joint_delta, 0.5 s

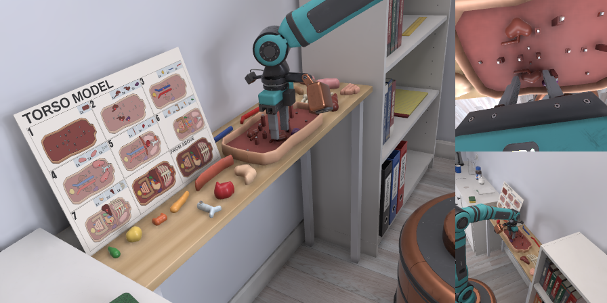R joints -2 0 118 0 62 -162, 616 18 790, -1 1 -100, -28 -96 0, 47. Camera 411 1032 1292, 29 -83 -47, -96 -26 -13

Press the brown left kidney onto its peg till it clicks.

R496491504495501506500
